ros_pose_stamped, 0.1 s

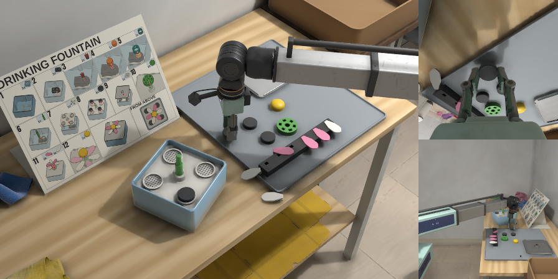R 593 -640 44, -1 0 -100, -50 -87 0, 36. Base. Camera 1320 125 1109, -45 -52 -72, -76 65 0
pose: {position: {x: 0.5928, y: -0.6397, z: 0.0444}, orientation: {x: -0.966, y: 0.259, z: 0.003, w: 0.002}}
gripper: {position: 0.0361}
base: {forward: 0.0000, left: 0.0000, turn_left: 0.000}

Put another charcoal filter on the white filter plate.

pose: {position: {x: 0.6306, y: -0.6187, z: 0.0882}, orientation: {x: -0.969, y: 0.248, z: 0.003, w: 0.001}}
gripper: {position: 0.0266}
base: {forward: 0.0001, left: 0.0000, turn_left: 0.000}
